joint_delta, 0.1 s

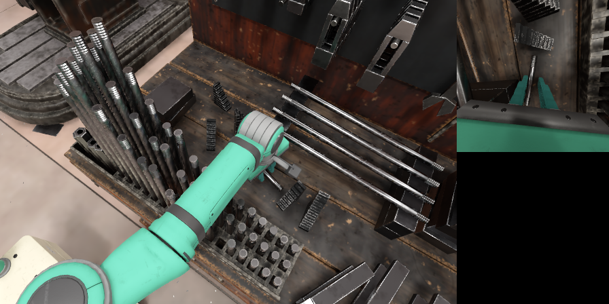R joints -59 86 -91 29 -94 73 -75, 315 835 40, 6 22 -97, -28 -93 -23, 29. Camera 401 512 722, -27 41 -87, 83 56 0

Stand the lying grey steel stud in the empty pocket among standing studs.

R499500496503492490515497
